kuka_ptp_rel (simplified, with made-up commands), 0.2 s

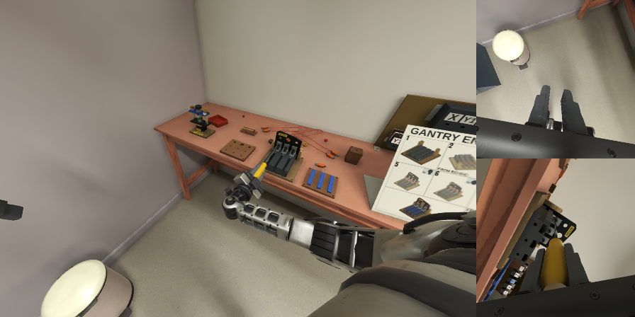R joints 22 17 -47 73 -62 -92 -34, 517 -312 70, 56 -83 0, 60 40 70, 25. L joints 73 64 -47 131 -98 105 -120, 387 250 311, 38 0 -93, 0 -100 0, 18. Torso joints 474. Base. Camera 118 -35 537, 70 -31 -64, -41 -91 0

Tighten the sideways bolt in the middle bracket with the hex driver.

R: PTP_REL {A1 -0.07, A2 0.04, A3 -0.02, A4 0.17, A5 0.08, A6 -0.07, A7 -0.41}
R: GRIP(15.5)
